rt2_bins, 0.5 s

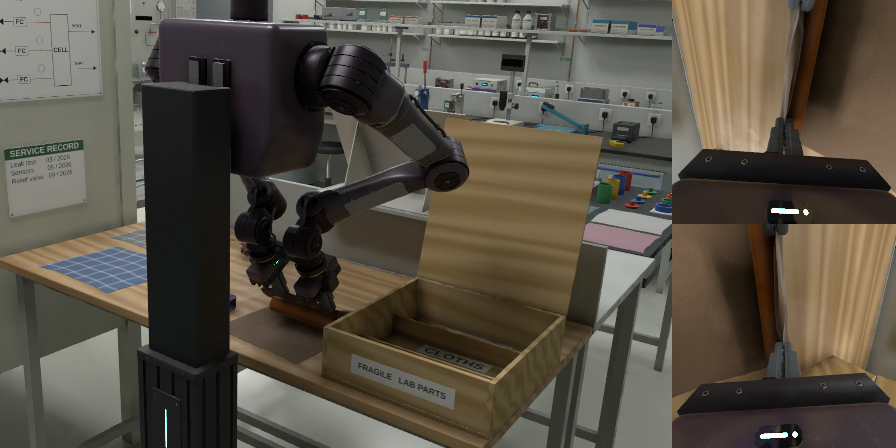R 258 -67 914, 51 0 -86, 86 0 51, 2. L 262 73 913, 51 0 -86, -86 0 -51, 2. Base. Camera -982 -932 1544, 79 55 -28, 58 -81 4

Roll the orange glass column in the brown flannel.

0 116 129 118 129 94 128 255 116 128 118 128 94 128 255 128 128 128
